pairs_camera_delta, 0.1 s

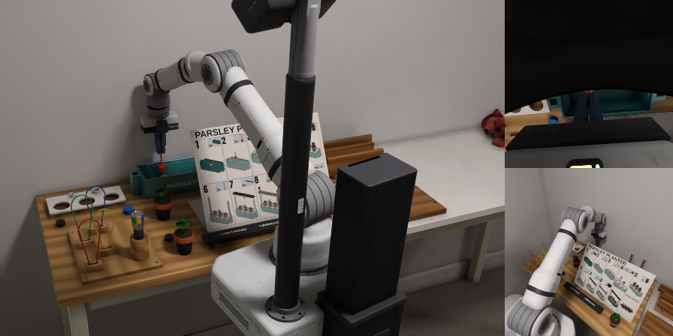R -295 -60 1951, -2 88 47, 92 -16 35, 4. Base. Camera 984, 3 -89 -46

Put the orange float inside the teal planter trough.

position x=+1 y=+1 z=+0 rotation rx=+0.0 ry=-0.2 rz=+0.0 grip=-4 | base forward=+0 left=+0 turn_left=+0.0
